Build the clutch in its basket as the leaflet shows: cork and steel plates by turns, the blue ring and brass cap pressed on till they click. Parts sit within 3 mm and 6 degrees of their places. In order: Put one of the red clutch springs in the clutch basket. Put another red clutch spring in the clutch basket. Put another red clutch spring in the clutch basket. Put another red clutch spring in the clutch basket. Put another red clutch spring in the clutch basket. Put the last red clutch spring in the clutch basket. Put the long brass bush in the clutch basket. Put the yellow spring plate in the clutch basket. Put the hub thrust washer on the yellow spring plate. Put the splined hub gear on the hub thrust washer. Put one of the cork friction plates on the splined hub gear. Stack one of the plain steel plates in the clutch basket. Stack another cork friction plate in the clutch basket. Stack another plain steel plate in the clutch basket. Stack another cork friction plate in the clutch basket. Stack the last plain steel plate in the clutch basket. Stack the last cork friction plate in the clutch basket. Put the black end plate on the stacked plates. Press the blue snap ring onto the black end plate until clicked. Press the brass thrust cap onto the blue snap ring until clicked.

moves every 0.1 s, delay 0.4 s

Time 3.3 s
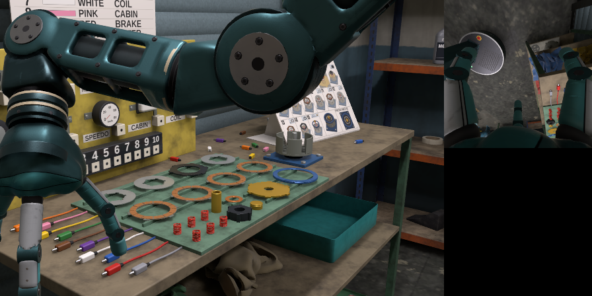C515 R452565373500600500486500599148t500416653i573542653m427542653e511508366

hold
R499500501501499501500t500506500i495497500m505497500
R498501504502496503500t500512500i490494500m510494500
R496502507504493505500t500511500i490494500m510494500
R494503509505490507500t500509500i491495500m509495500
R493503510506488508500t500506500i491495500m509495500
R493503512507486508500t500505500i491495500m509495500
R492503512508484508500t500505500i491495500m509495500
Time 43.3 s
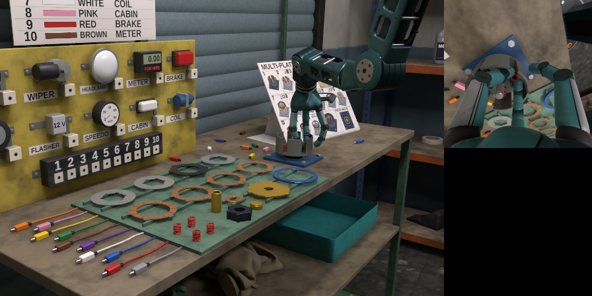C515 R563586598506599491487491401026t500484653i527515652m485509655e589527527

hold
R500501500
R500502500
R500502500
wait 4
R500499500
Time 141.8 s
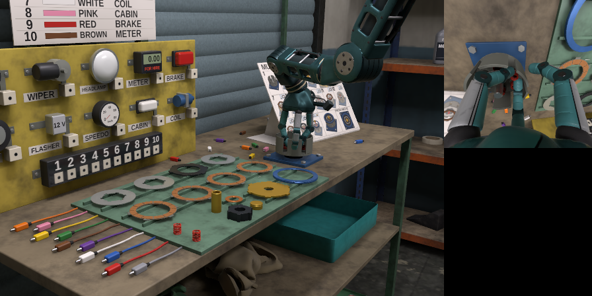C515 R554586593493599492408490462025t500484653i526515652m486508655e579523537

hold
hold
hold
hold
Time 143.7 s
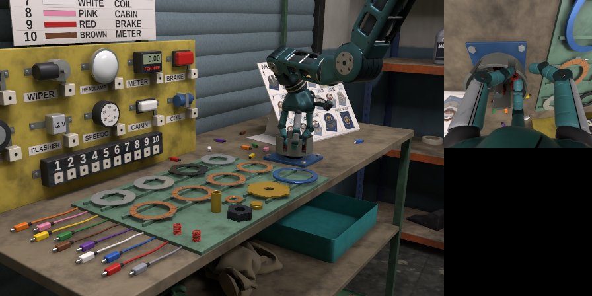C515 R554586593493599492408490462025t500484653i526515652m486508655e579523537

hold
hold
hold
hold
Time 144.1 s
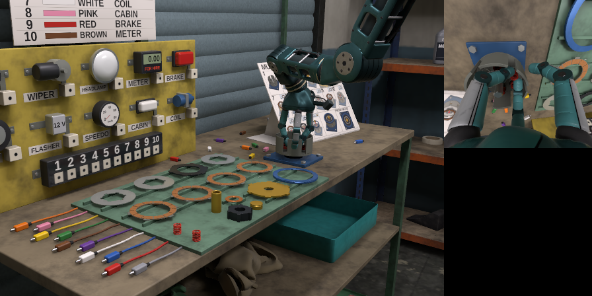C515 R554586593493599492408490462025t500484653i526515652m486508655e579523537

R500501500
R500503500
hold
hold
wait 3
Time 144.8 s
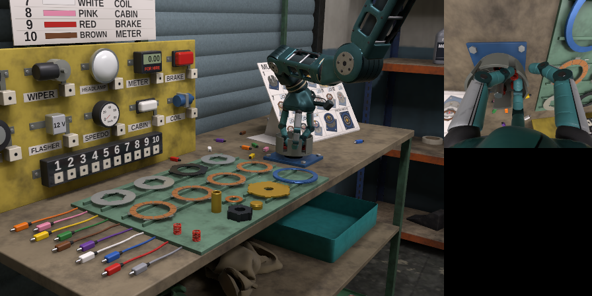C515 R554586593493599492408490462025t500484653i526515652m486508655e579523537

R500499500
R500498500
R499498500
R498499500
hold
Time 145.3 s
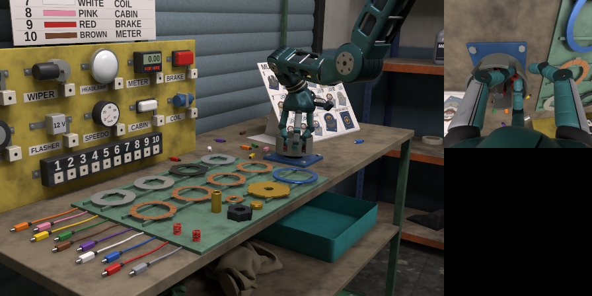C515 R554586593493599492408490462025t500484653i526515652m486508655e579523537

hold
hold
hold
hold
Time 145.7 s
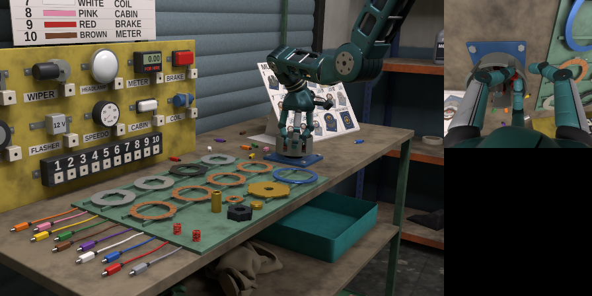C515 R553586593493599492408490462025t500484653i526515652m486508655e579523537

R500497500
R500494500
R500487500
R500481500
R500478500
R500479500
R500485500
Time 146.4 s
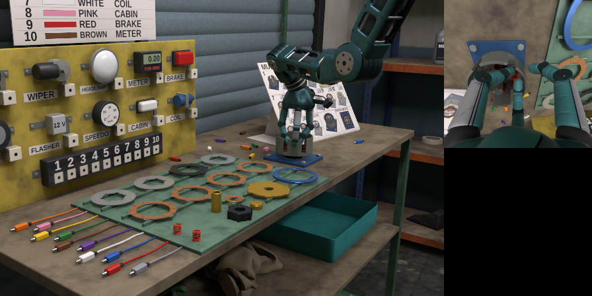C515 R553583593493599492408490462025t500484653i526515652m486508655e579523537

R500492500
R500497500
hold
hold
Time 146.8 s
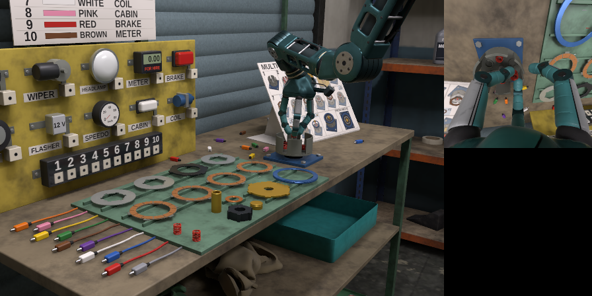C515 R553575593493599492408490462025t500484653i526515652m486508655e578523537

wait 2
R501503500
R502507500
R502511499
R501513500
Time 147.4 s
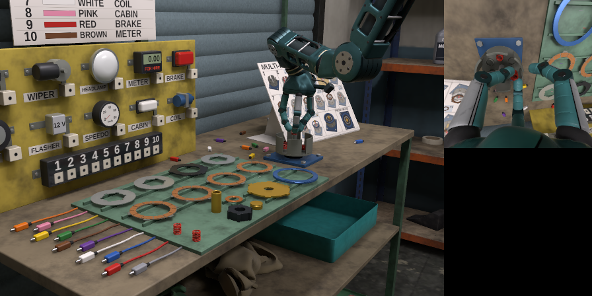C515 R553574593493599492408490462025t500484653i526515652m486508655e578523537

R500516500
R500517500
R500514500
R500510500
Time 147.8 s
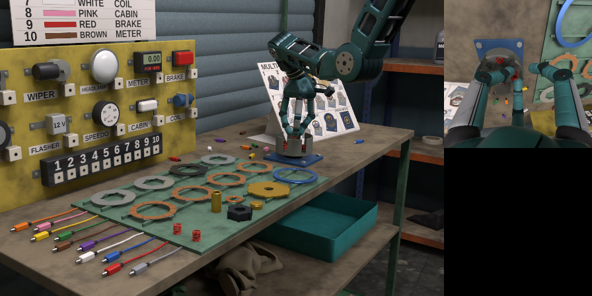C515 R554578593493599492408490462025t500484653i526515652m486508655e579523537

R500506500
R500505499
hold
R500502500
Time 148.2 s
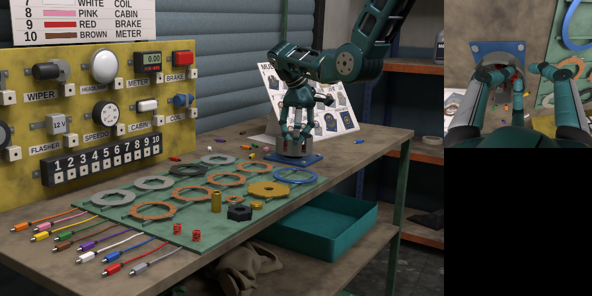C515 R554584593493599492408490462025t500484653i526515652m486508655e579523537

hold
R500501500
hold
hold
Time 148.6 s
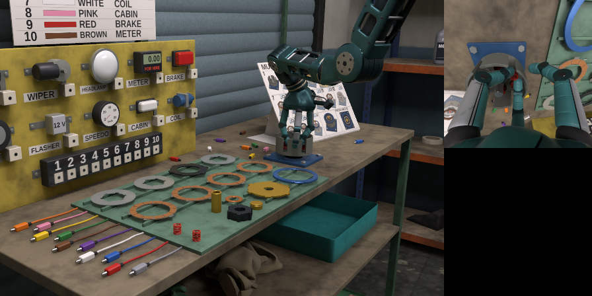C515 R554585593493599492408490462025t500484653i526515652m486508655e579523537

hold
R500501500
R500503500
hold
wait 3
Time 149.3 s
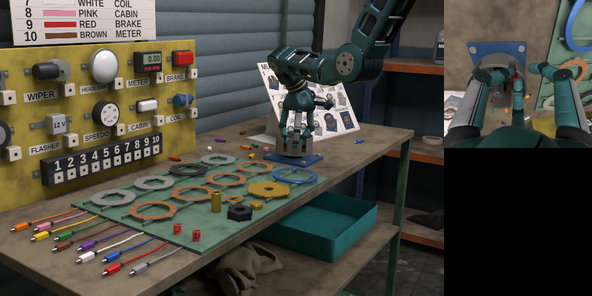C515 R554586593493599492408490462025t500484653i526515652m486508655e579523537

hold
R500499500
R500498500
R499498500
hold
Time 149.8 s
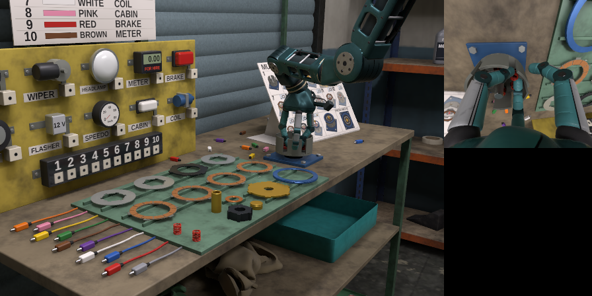C515 R554586593493599492408490462025t500484653i526515652m486508655e579523537

hold
hold
hold
hold
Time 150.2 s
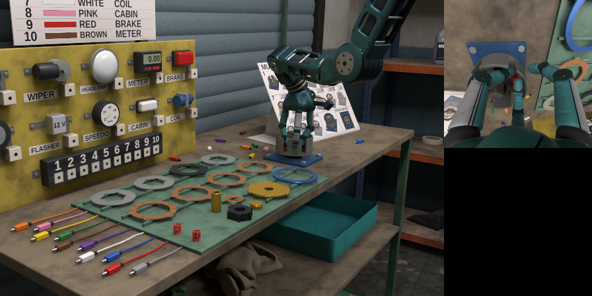C515 R554586593493599492408490462025t500484653i526515652m486508655e579523537

hold
R499501500
R499503500
hold
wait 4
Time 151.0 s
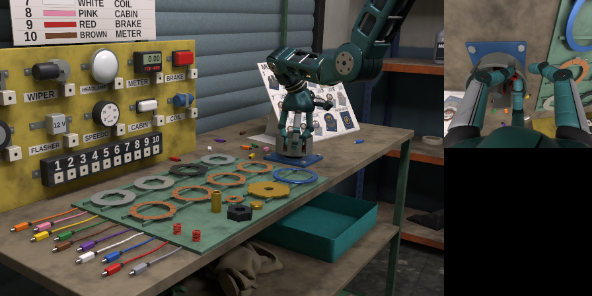C515 R553586593493599492408490462025t500484653i526515652m486508655e579523537

R500499500
R500498500
hold
R501499501
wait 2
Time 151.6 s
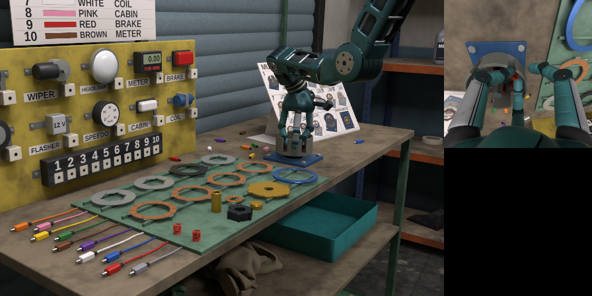C515 R554586593493599492408490462025t500484653i526515652m486508655e579523537

hold
hold
hold
R500501500
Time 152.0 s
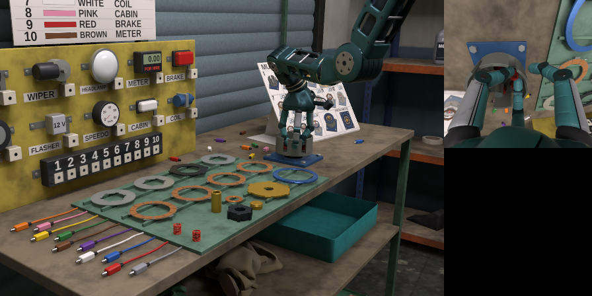C515 R554586593493599492408490462025t500484653i526515652m486508655e579523537

R500502500
R500502500
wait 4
R500499500
R500498500
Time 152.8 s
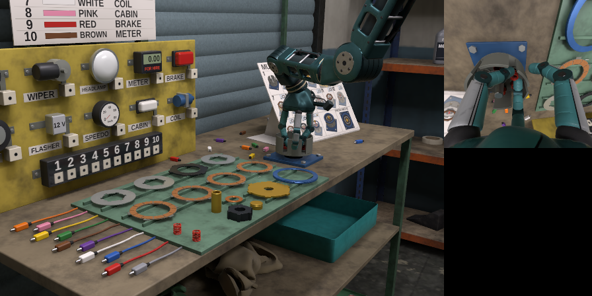C515 R554586593493599492408490462025t500484653i526515652m486508655e579523537

R500498499
hold
hold
hold
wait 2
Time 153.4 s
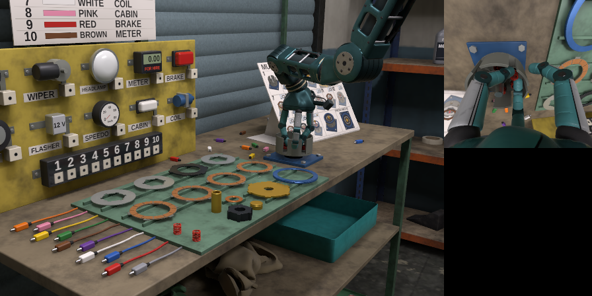C515 R554586593493599492408490462025t500484653i526515652m486508655e579523537

hold
R500502500
R500503500
hold
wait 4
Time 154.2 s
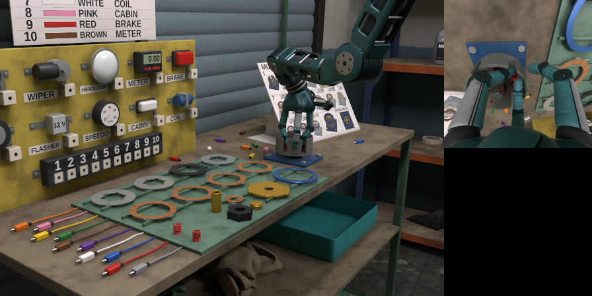C515 R554586593493599492408490462025t500484653i526515652m486508655e579523537

R500499500
R500498500
R501498500
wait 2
R501500500
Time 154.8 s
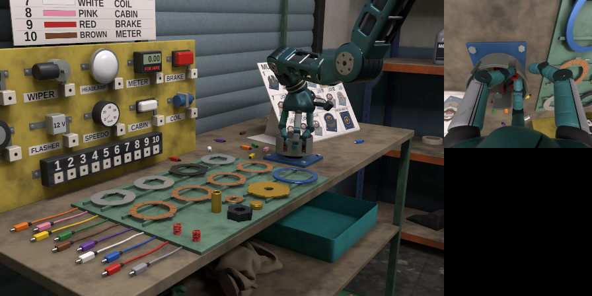C515 R554586593493599492408490462025t500484653i526515652m486508655e579523537

hold
hold
hold
R500502500
R500503500
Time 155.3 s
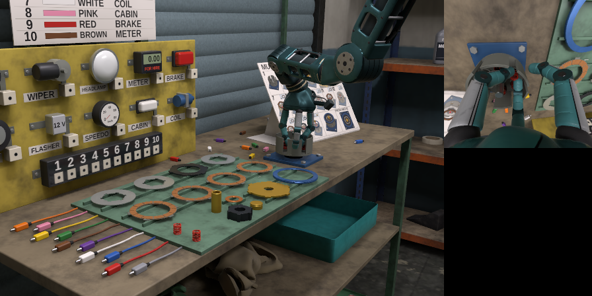C515 R554586593493599492408490462025t500484653i526515652m486508655e579523537

hold
hold
hold
hold
hold
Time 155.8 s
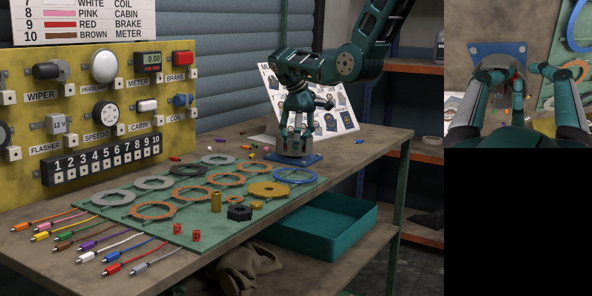C515 R554586593493599492408490462025t500484653i526515652m486508655e579523537

R500499500
R500498500
R498498500
R497499501
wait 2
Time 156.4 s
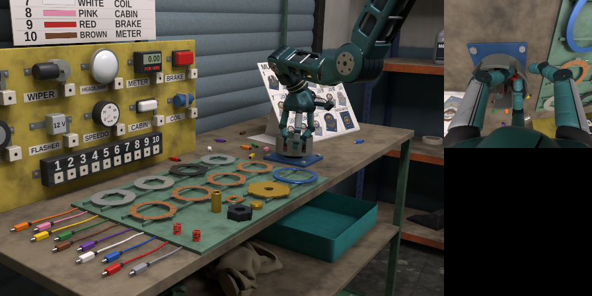C515 R554586593493599492408490462025t500484653i526515652m486508655e579523537

hold
hold
hold
R500501500
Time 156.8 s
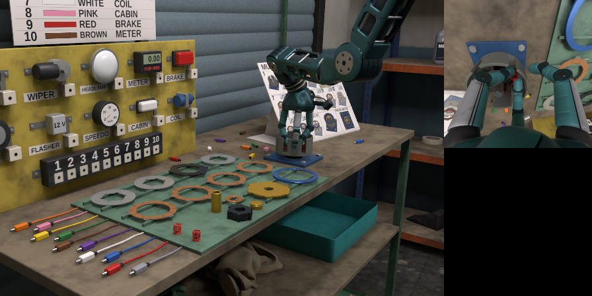C515 R554586594493599492408490462025t500484653i526515652m486508655e579523537

R500503500
hold
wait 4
R500498500
R500495500
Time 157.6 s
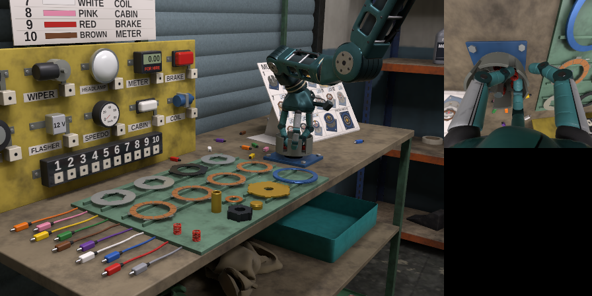C515 R554586594493599492408490462025t500484653i526515652m486508655e579523537

R500487500
R500481500
R500478500
R500479500
R500485500
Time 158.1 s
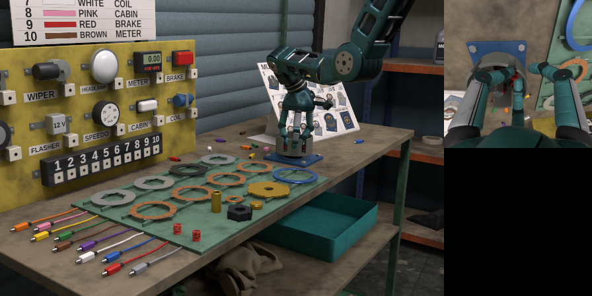C515 R554585593493599492408490462025t500484653i526515652m486508655e579523537

R500491500
R500497500500500500500
hold
R500500500
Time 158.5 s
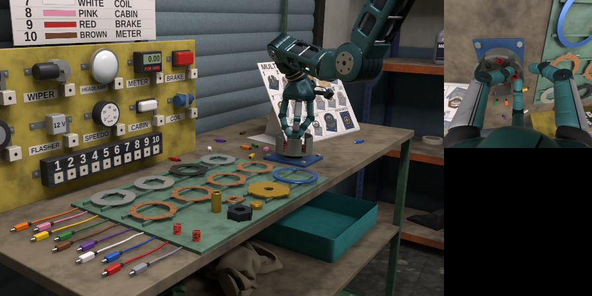C515 R554576593493599492408490462025t500484653i526515652m486508655e579523537

hold
hold
hold
R496500495500498500500
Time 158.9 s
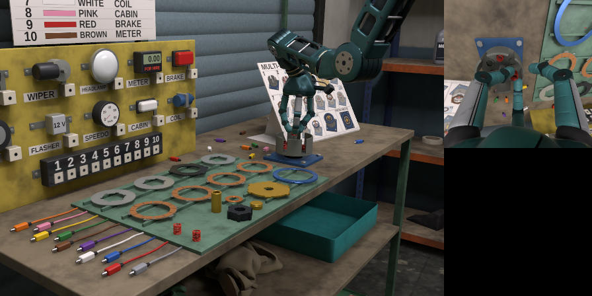C515 R554575593493599492408490462025t500484653i526515652m486508655e579523537

R491499488500495500500
R485498479500491500500
R480498471500488500500
R475498464500485500500
R472498459500483500500
R470497457500482501500
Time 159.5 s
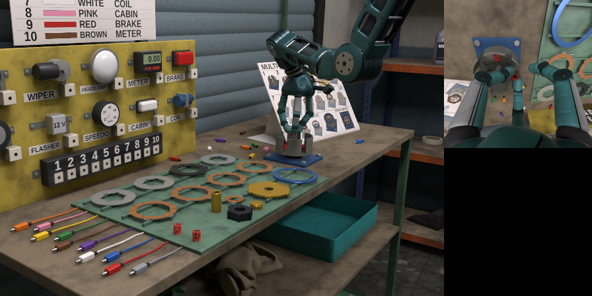C515 R551575590493599492410490457025t500484653i526515652m486508655e578524534

R469498457500482501500
R468498457499481500500
R468498456499481500500
R469498455499481501500
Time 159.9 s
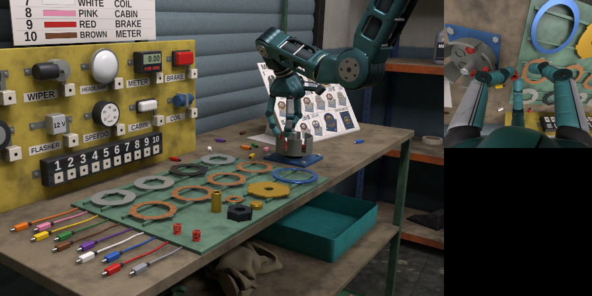C515 R541574575495599491422491438025t500484653i526515652m486508655e578527525

R472498453499481501500
R476498451499480501500
R479499450500480500500
R481500451500481500500
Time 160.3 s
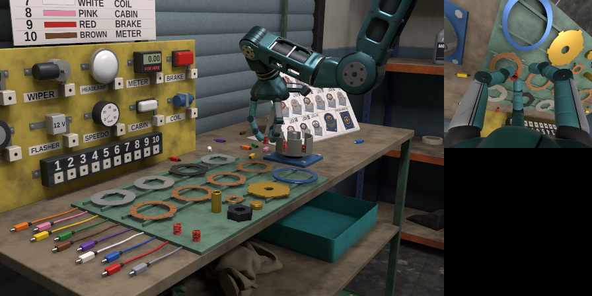C515 R527573557498599490441491420025t500484653i526515652m486508655e575527518

R481500452499481501500
R480501453498482501500
R479502453499482500500
R478503454499482500500
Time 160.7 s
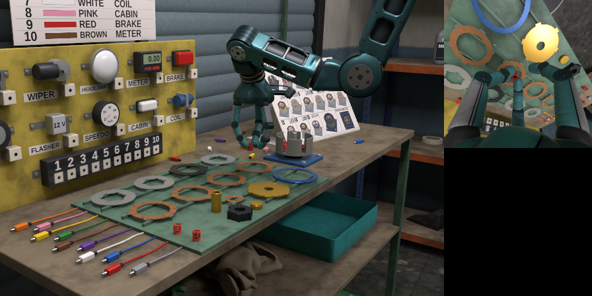C515 R518572537501600490466491406025t500484653i526515652m486508655e574528511

R477504454499482501500
R477507454499482501500
R477510454499483500500
R476514455499483500500
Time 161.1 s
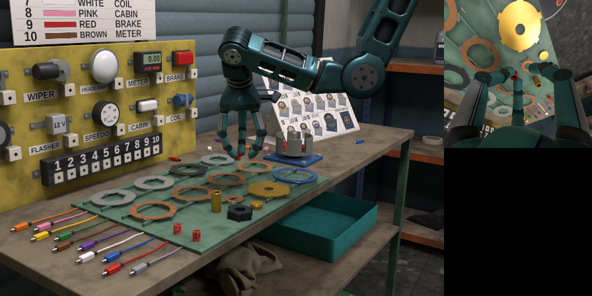C515 R509573517503599490491490401025t500484653i526515652m486508655e570527505

R475519456500484501500
R477526459500486501500
R481531465499488501500
R486527475499491501500
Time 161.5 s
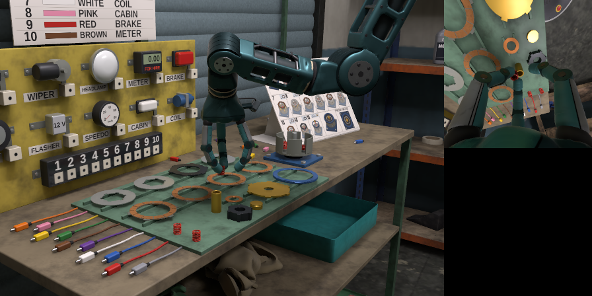C515 R500576498506599490516489402025t500484653i526515652m486508655e563523498

R491518485499495501500
R496509494
R499505499
hold
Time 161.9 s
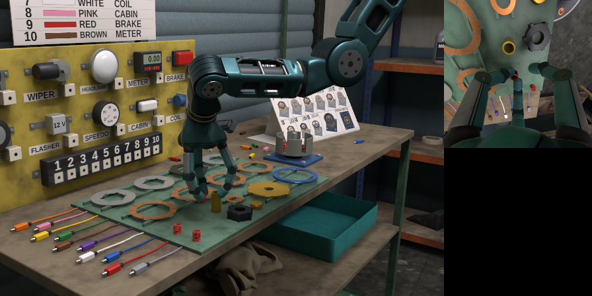C515 R491587482508599491536489407025t500484653i526515652m486508655e554517490

hold
R500500500
hold
hold
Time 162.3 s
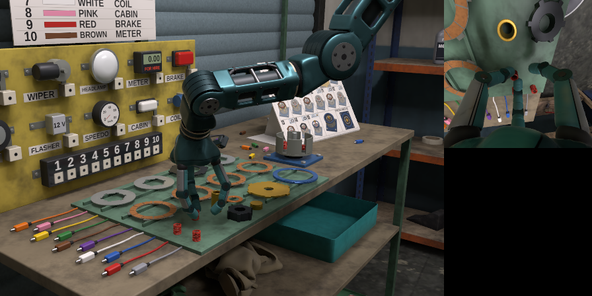C515 R489591480507599491538489408025t500484653i526515652m486508655e552516489

R500503500
R500505500
R500505500
R500503500500499500500
hold
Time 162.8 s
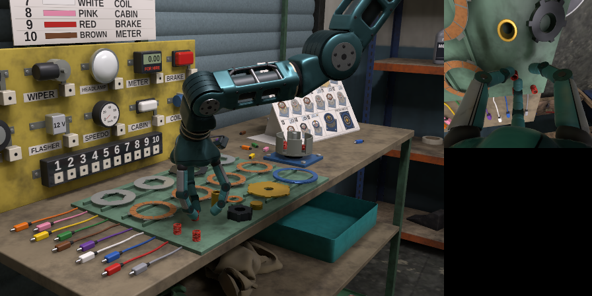C515 R489592480507599491538489408025t500484653i526515652m486508655e552516489

hold
Rt500497499m497502500
hold
Rt500497499
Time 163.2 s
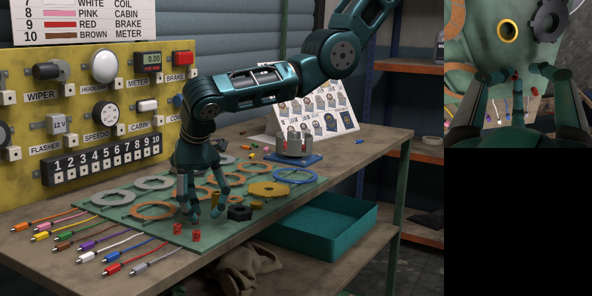C515 R489593480507599491539489408025t500484653i526515652m486508655e552515489

Rt500496499m497502500
Rt500495500
Rt500494500m497502499
hold
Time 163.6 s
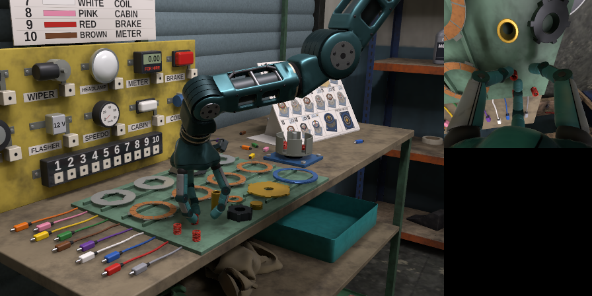C515 R489593480507599491539489408029t500481652i526515652m483510655e552515489

Rm497502499
hold
Rm498501499
hold
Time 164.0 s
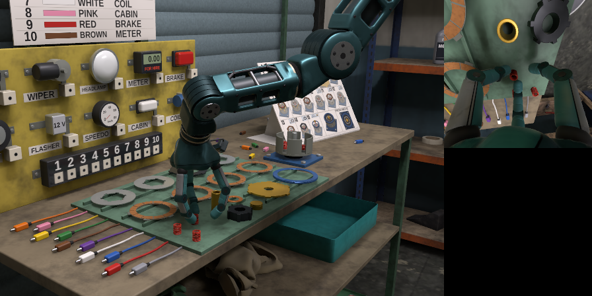C515 R489593480507599491539489408036t500475652i526515652m480511654e552515489

hold
R500496500
R501490500
R501485500
R500484500
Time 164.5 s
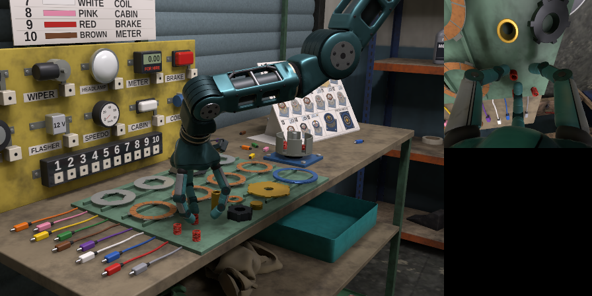C515 R489593480507599491539489408038t500474652i526515652m478513653e552515489

R500487500
R500492500
R500496500
hold
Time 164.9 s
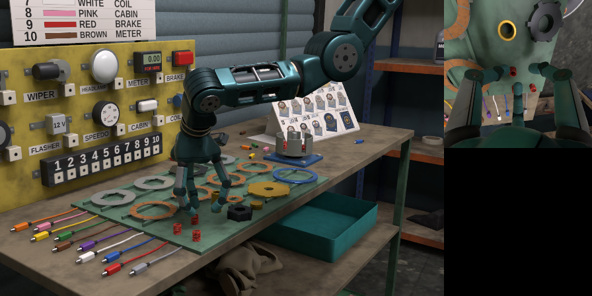C515 R489588480507599491539489408038t500474652i526515652m478513653e553516490

hold
hold
R500498500505500499500t500503500i496498500m502499499
R501497500508500499500
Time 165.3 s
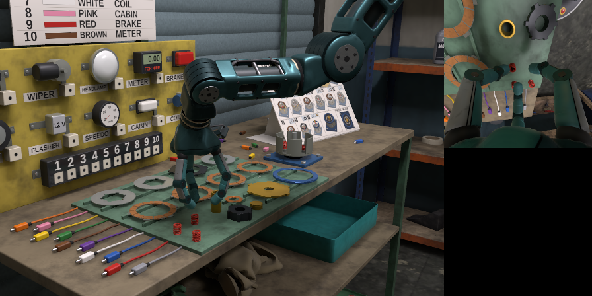C515 R489586480507599491539489408038t500474652i526515652m478513653e554517490

R501498499506500499500i496497500m502499500
Rt500499500i498499500m500500501
R500501500501500500500t500503499i496498498m504497498
Rt500501500i498499500m501499500
Rt500502500i497498499m504498499
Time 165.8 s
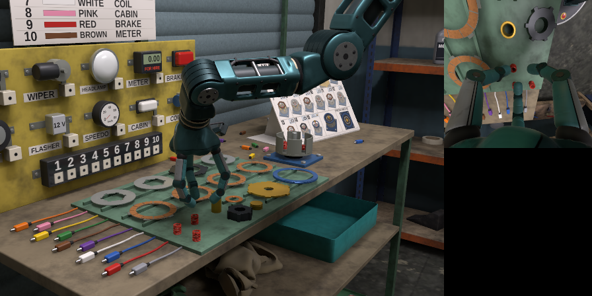C515 R490585480508600498539495408032t500477652i523513652m479512652e552515487

Rt500504498i493496497m507496497
Rt500499501i500500501m499501501
Rt500498501
Ri503502502m495503502
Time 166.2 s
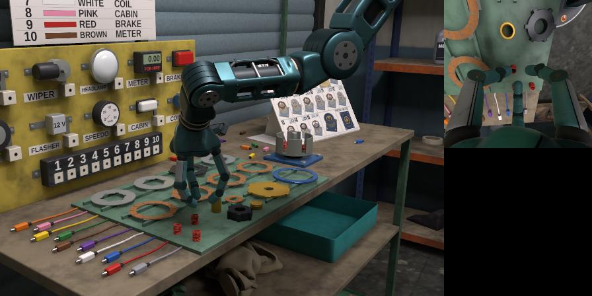C515 R490585480508600499539496408028t500478652i520512652m481511652e552515487

hold
hold
R499503500
R499507499
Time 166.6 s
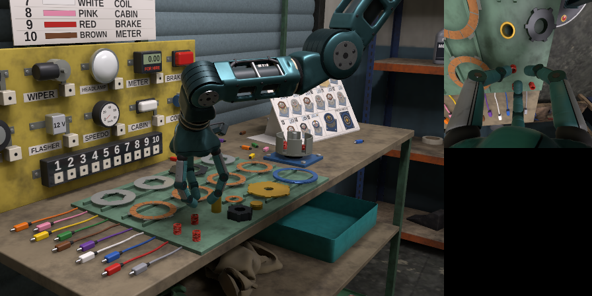C515 R489585480508600499539496408028t500478652i519511652m481511653e552515487

R499511499
R499513499
R500513500
R500512500
R500509500
